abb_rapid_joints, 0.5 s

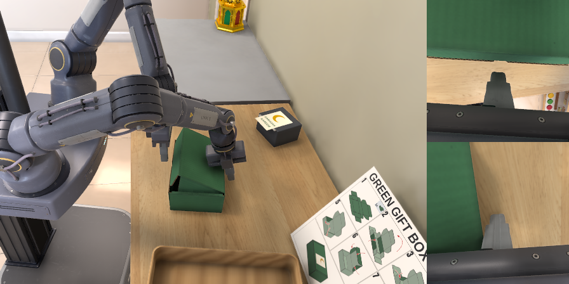R joints -7 63 20 79 -60 46 -36, 585 -14 41, 26 3 -96, 96 7 26, 0. L joints -29 41 5 112 -31 35 63, 380 -18 96, 7 -11 -99, 6 -99 12, 0. Torso joints 469. Base. Camera 507 -795 842, 1 76 -65, 99 6 9
T_ROB_R: MoveAbsJ [-7.3,62.8,20.0,79.3,-60.3,46.1,-35.6], vmax, fine, tool0;
T_ROB_R: g_MoveTo 0.0;
T_ROB_L: MoveAbsJ [-29.4,40.9,4.8,112.2,-30.6,34.8,62.7], vmax, fine, tool0;
T_ROB_L: g_MoveTo 0.0;
Set_torso [469.1];
Set_base [0.0,0.0,0.0];

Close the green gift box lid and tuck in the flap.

T_ROB_R: MoveAbsJ [-8.4,65.7,16.0,79.4,-64.8,40.7,-30.7], vmax, fine, tool0;
T_ROB_L: MoveAbsJ [-26.8,37.3,8.9,116.4,-26.0,34.7,60.5], vmax, fine, tool0;
T_ROB_L: g_MoveTo 0.2;
Set_torso [467.1];
Set_base [-0.1,-0.1,0.0];
